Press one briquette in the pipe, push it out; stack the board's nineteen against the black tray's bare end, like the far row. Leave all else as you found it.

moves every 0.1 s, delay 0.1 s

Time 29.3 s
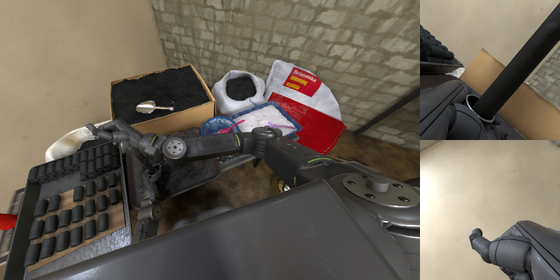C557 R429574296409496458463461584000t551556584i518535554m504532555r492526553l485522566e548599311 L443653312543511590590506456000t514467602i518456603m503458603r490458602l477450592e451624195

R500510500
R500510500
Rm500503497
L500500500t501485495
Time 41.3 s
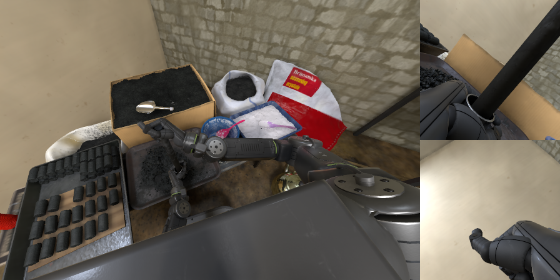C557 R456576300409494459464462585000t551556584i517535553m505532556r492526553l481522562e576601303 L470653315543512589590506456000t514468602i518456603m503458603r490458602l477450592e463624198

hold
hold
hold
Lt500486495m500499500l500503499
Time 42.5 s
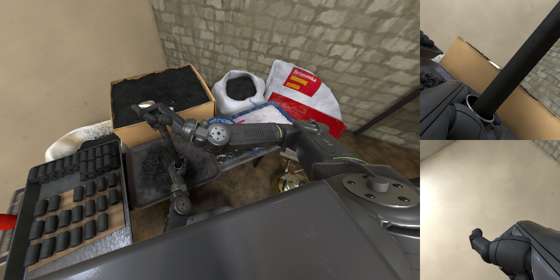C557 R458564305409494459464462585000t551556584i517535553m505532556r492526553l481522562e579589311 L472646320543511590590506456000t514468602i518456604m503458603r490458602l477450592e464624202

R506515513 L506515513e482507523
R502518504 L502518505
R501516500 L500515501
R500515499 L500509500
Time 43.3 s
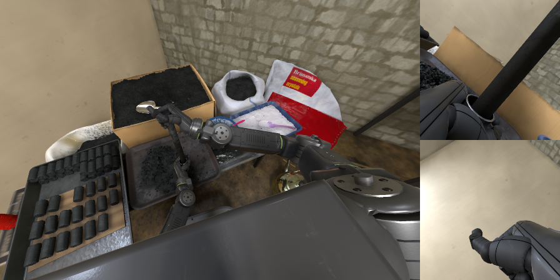C557 R460573310409494458464462585000t551556584i517535553m505532556r492526553l481522562e580600301 L475653325543511589590506456000t514468602i517456604m503459603r490458602l476450592e459626209

hold
R499501500
hold
hold
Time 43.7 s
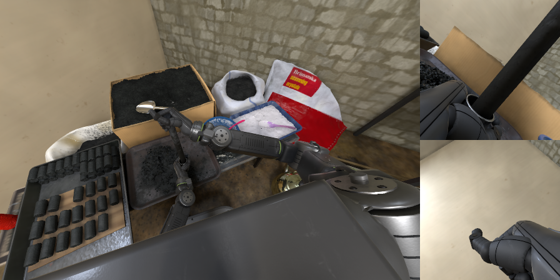C557 R460576310409494459464462585000t551556584i517535553m505532556r492526553l481522562e580603299 L474653325543511589590506456000t514468602i517456604m503459603r490458602l476450592e459626209

R500499499
Lt499485495
R500500499
R500502499
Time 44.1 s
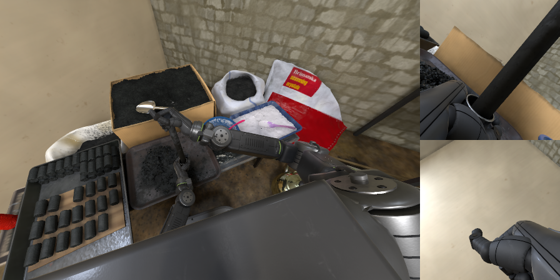C557 R460576310409494459464462585000t551556584i517535553m505532556r492526553l481522562e580603299 L474653325543512589590506456000t514468602i517456604m503459603r490458602l476450592e459626208

R500503499
hold
hold
hold
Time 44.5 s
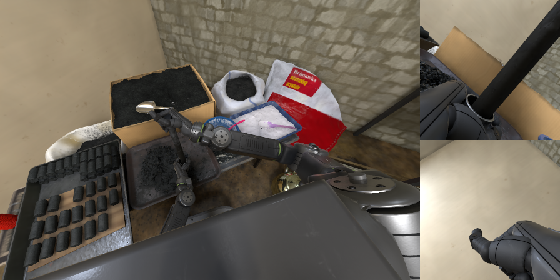C557 R461577309409494459464462585000t551556584i517535553m505532556r492526553l481522562e580604298 L474653325543511589590506456000t514468602i517456604m503459603r490458602l476450592e459626209

hold
R499501499
Lt499486495m500499500l499501500
R499501499
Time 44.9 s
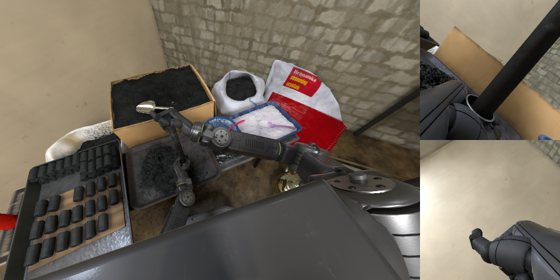C557 R461577310409494459464462585000t551556584i517535553m505532556r492526553l481522562e580604298 L474653325543511589590506456000t514468602i517456604m503459603r490458602l476450592e459626209

hold
R500501500 Lt499485495i500509497l500502500
Lt499484494m500501500
hold
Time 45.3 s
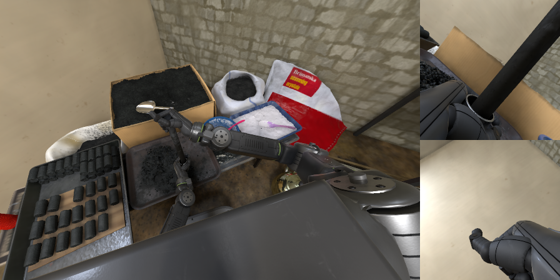C557 R460577310409495459464461585000t551556584i517535553m505532556r492526553l481522562e580604298 L474653325543511589590506456000t513468602i517455604m503458603r490458602l476450592e459627209

hold
R499486499 L500495499
R499473500 L499489500t499486495l500503499
R497463506 L497482505e504499498
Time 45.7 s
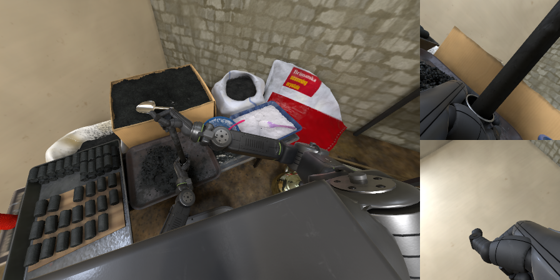C557 R460575310409495459464462585000t551556584i517535553m505532556r492526553l481522562e580599302 L475652325543511589590506456000t513467601i517455604m503459603r490458602l476449592e460626208

R496464513 L495479512e500501505
R493475521 L493485521e492503518
R491490526 L491495526e488504526
R492505522 L492508522
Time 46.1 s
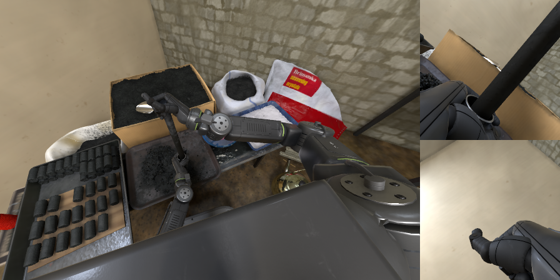C557 R459565314409494459464462585000t551556584i517535553m505532556r492526553l481522562e579591310 L473646329543511589590506456000t512468602i517456604m503459603r490458602l476450592e459627210

R495515513 L495515513
R498517505 L498517505
R500515500 L499514501
R500515499
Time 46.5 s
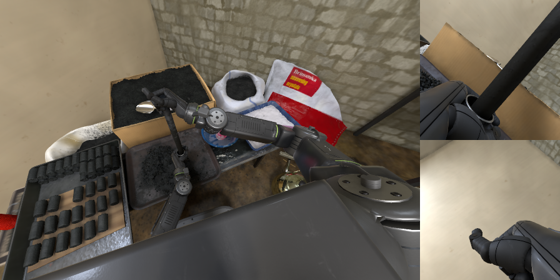C557 R457568319409494458464462585000t551556584i517535553m505532556r492526553l481522562e576596307 L471650335543511590590506456000t512468602i517456604m503459603r490458602l476450592e455627217

R500516499
R500515499
R500512500
R500507499
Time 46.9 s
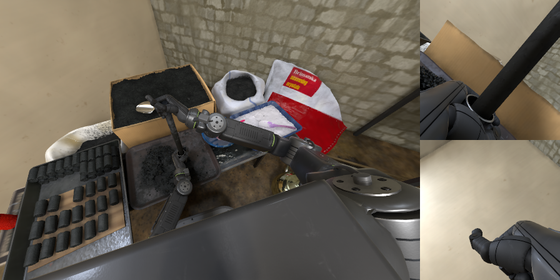C557 R457574320409494459464462585000t551556584i517535553m505532556r492526553l481522562e574605300 L471652335543511589590506456000t513468602i517456604m503459603r490458602l476450592e454627218

hold
Lt500486496m500499500l499501500
hold
hold
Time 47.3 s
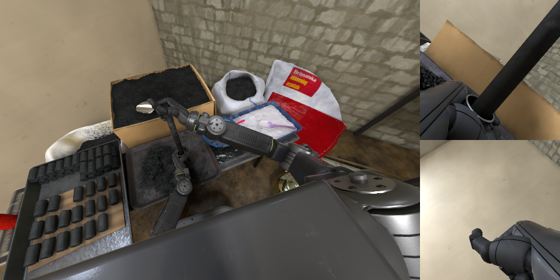C557 R457576320409494459464462585000t551556584i517535553m505532556r492526553l481522562e574606299 L471652335543511589590506456000t513468602i517456604m503458603r490458602l476450592e454627218

hold
R499501499
R499502499
hold
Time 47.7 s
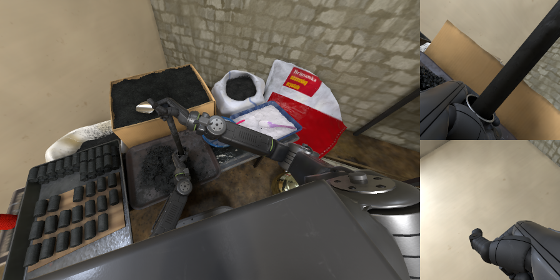C557 R457576320409494459464462585000t551556584i517535553m505532556r492526553l481522562e574607298 L471652335543512589590506456000t513468602i517455604m503458603r490458602l475450592e454627218

hold
hold
hold
hold
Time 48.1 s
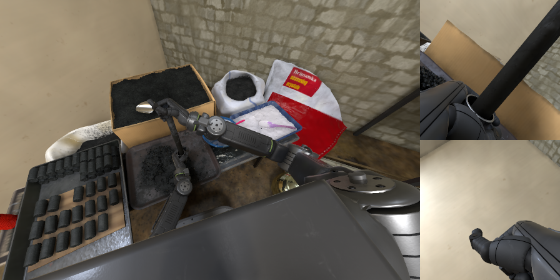C557 R457576320409494459464462585000t551556584i517535553m505532556r492526553l481522562e574607298 L471652335543511589590506456000t513468602i517455604m503458603r490458602l475450592e454628219

hold
hold
hold
R500499500
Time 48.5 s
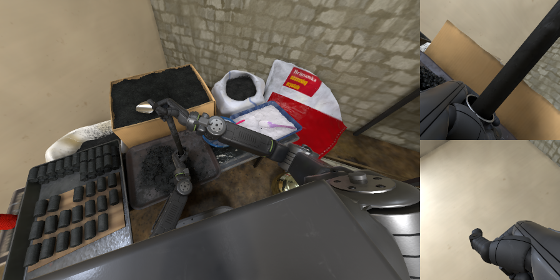C557 R457576320409494459464462585000t551556584i517535553m505532556r492526553l481522562e574606298 L471652335543511589590506456000t513468602i517455604m503458603r490458602l475450592e454627219

R500497500
hold
hold
hold
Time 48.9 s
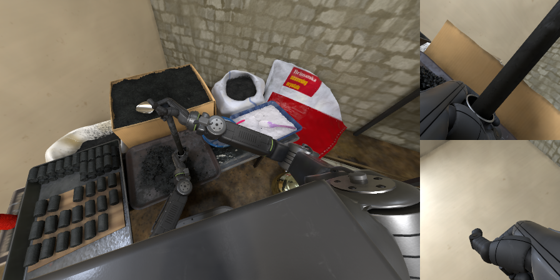C557 R457576320409494459464462585000t551556584i517535553m505532556r492526553l481522562e574606299 L471652335543511589590506456000t513468602i517455604m503458603r490458602l475450592e454627218

hold
hold
hold
hold
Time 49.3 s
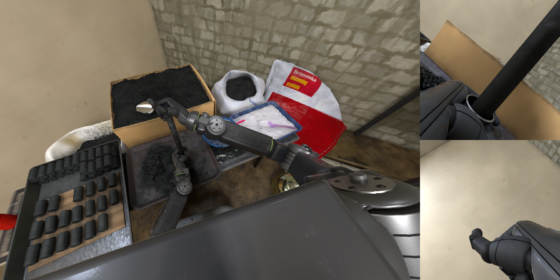C557 R457576320409494459464462585000t551556584i517535553m505532556r492526553l481522562e574606299 L471652335543512589590506456000t513468602i517455604m503458603r490458602l475450592e454627218

hold
hold
R499489499 L500496499
R499478499 L499489499
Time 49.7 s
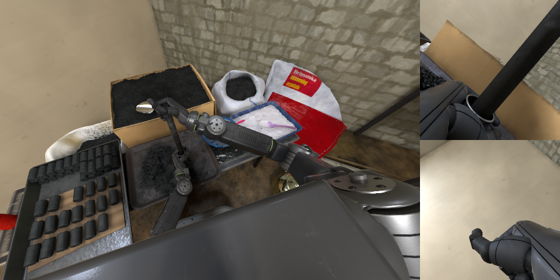C557 R457576320409494459464462585000t551556584i517535553m505532556r492526553l481522562e574606298 L471652335543512589590506456000t513468602i517455604m503458603r490458602l475450592e454627218

R497467502 L496481501
R493464505e500457535 L492476504e501500497
R485471511 L484480510e492500505
R477480516 L478488516
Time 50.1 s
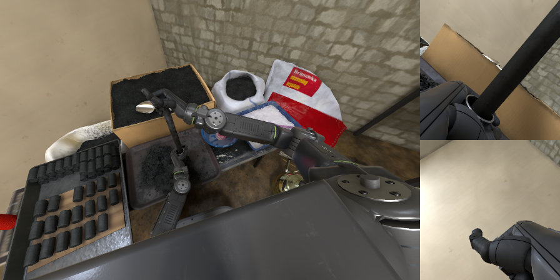C557 R456567320409494459464462585000t551556584i517535553m505532556r492526553l481522562e575595309 L470647336543511589590506456000t512468602i517455604m503458603r490458602l475450592e456627216

R473490520 L473495520
R472496521 L471499521
R473502519 L473503519
R476508517 L476509517
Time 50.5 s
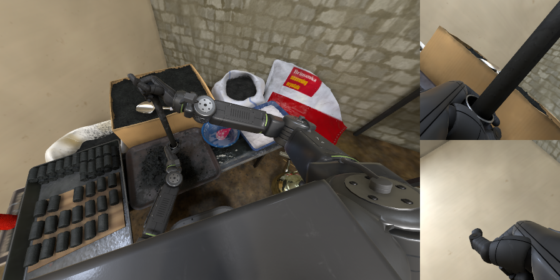C557 R446562328409494458463462585000t551556584i517535553m505532556r492526553l481522562e564591314 L460645343543511589589506456000t512468602i517455604m503458603r490458602l475450592e449627223

R483515511 L483514511
R492518506 L490518506t501485494l501502500
R498517501 L497517501
R500515500 L499514500
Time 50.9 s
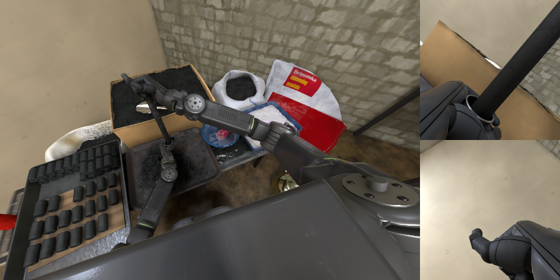C558 R441567332409494458463462585000t551556584i517535553m505532556r492526553l481522562e557599310 L455650347543510590590506456000t512468602i517456604m503458603r490458602l475450592e444626228

R500515499 L500508499t501483494i500511496m500501500
R500516499 Lt500482493i500512495
R500516499
R500513499 Lt502483494i498509497l501503499
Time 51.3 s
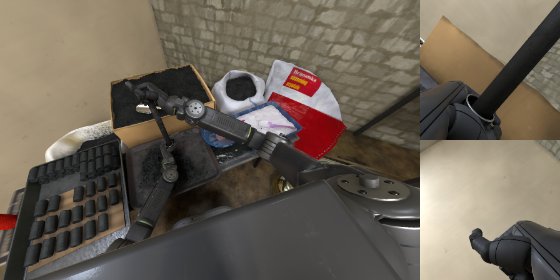C557 R441572332409494459464462585000t551556584i517535553m505532556r492526553l481522562e556604306 L455652347543511590590506456000t514467601i518456604m503458603r490458602l476450592e443626230

R500508499
Lt501484495
hold
Lt500486495i500510496l500501500
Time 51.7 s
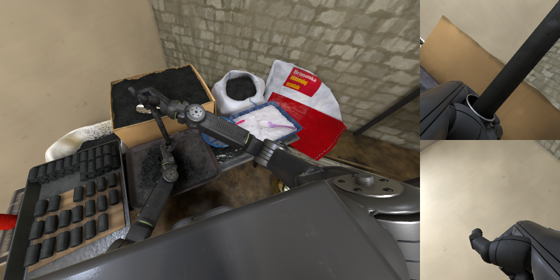C557 R441576332409494459464462585000t551556584i517535553m505532556r492526553l481522562e554607302 L455652347543512589590506456000t515467602i517455604m503459603r490458602l477452591e443626230

Lt499486496i500509497
Lt499487496m500499500
hold
R500501500
